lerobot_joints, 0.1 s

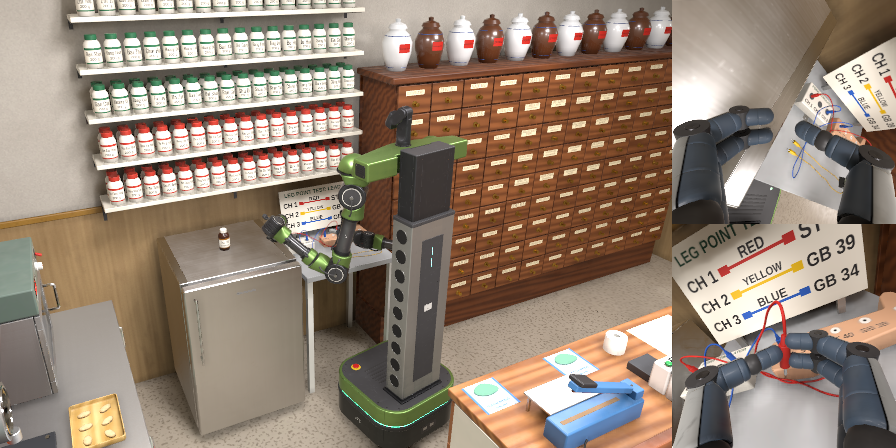R joints -36 -15 109 101 7 8, 542 -25 111, 97 -16 -19, -21 -94 -28, 3, tips 0 -10 127, 12 10 130, -12 11 130. L joints 45 5 125 81 -100 100, 496 359 215, 65 -24 -73, 26 -83 50, 21, tips 0 20 130, 12 -18 130, -12 -18 131. Torso joints 500. Base. Camera -1659 1605 1385, 73 -54 -41, -60 -80 0
{"right_j1.pos": -35.8, "right_j2.pos": -15.1, "right_j3.pos": 108.7, "right_j4.pos": 101.0, "right_j5.pos": 7.4, "right_j6.pos": 8.4, "right_grip.pos": 3, "right_thumb_x.pos": 0.0, "right_thumb_y.pos": -9.9, "right_thumb_z.pos": 126.7, "right_index_x.pos": 11.5, "right_index_y.pos": 9.8, "right_index_z.pos": 129.9, "right_middle_x.pos": -11.5, "right_middle_y.pos": 11.0, "right_middle_z.pos": 130.1, "left_j1.pos": 44.6, "left_j2.pos": 4.6, "left_j3.pos": 125.4, "left_j4.pos": 80.6, "left_j5.pos": -100.1, "left_j6.pos": 99.7, "left_grip.pos": 16, "left_thumb_x.pos": 0.0, "left_thumb_y.pos": 19.6, "left_thumb_z.pos": 129.6, "left_index_x.pos": 11.5, "left_index_y.pos": -18.4, "left_index_z.pos": 130.3, "left_middle_x.pos": -11.5, "left_middle_y.pos": -18.1, "left_middle_z.pos": 130.6, "t1.pos": 499.8, "forward.pos": 0.0, "left.pos": 0.0, "turn_left.pos": 0.0}

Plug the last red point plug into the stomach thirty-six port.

{"right_j1.pos": -22.9, "right_j2.pos": -13.3, "right_j3.pos": 103.1, "right_j4.pos": 91.8, "right_j5.pos": -11.4, "right_j6.pos": 3.2, "right_grip.pos": 0, "right_thumb_x.pos": 0.0, "right_thumb_y.pos": 1.2, "right_thumb_z.pos": 119.4, "right_index_x.pos": 11.5, "right_index_y.pos": -0.7, "right_index_z.pos": 123.4, "right_middle_x.pos": -11.5, "right_middle_y.pos": -0.7, "right_middle_z.pos": 123.5, "left_j1.pos": 44.6, "left_j2.pos": 4.6, "left_j3.pos": 125.4, "left_j4.pos": 80.6, "left_j5.pos": -100.1, "left_j6.pos": 99.7, "left_grip.pos": 16, "left_thumb_x.pos": 0.0, "left_thumb_y.pos": 19.8, "left_thumb_z.pos": 129.6, "left_index_x.pos": 11.5, "left_index_y.pos": -19.0, "left_index_z.pos": 130.7, "left_middle_x.pos": -11.5, "left_middle_y.pos": -18.4, "left_middle_z.pos": 130.8, "t1.pos": 499.8, "forward.pos": 0.1, "left.pos": 0.0, "turn_left.pos": 0.0}
